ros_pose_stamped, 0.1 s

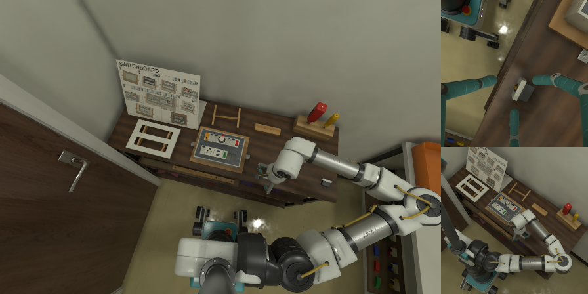R 361 -205 61, 5 1 -100, 98 -21 5, 63, tips 0 -38 200, 33 19 199, -32 19 199. Base. Camera 160 -4 954, 36 4 -93, 9 -100 -1
pose: {position: {x: 0.3606, y: -0.2052, z: 0.0610}, orientation: {x: 0.778, y: 0.628, z: 0.020, w: 0.013}}
gripper: {position: 0.0627}
thumb: {thumb_x: 0.0000, thumb_y: -0.0376, thumb_z: 0.1996}
index: {index_x: 0.0330, index_y: 0.0194, index_z: 0.1992}
middle: {middle_x: -0.0324, middle_y: 0.0186, middle_z: 0.1994}
base: {forward: 0.0000, left: 0.0000, turn_left: 0.000}

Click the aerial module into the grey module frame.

pose: {position: {x: 0.3582, y: -0.2121, z: 0.0527}, orientation: {x: 0.756, y: 0.654, z: 0.016, w: 0.019}}
gripper: {position: 0.0635}
thumb: {thumb_x: 0.0000, thumb_y: -0.0375, thumb_z: 0.1996}
index: {index_x: 0.0340, index_y: 0.0199, index_z: 0.1996}
middle: {middle_x: -0.0319, middle_y: 0.0190, middle_z: 0.1994}
base: {forward: 0.0000, left: -0.0001, turn_left: 0.000}
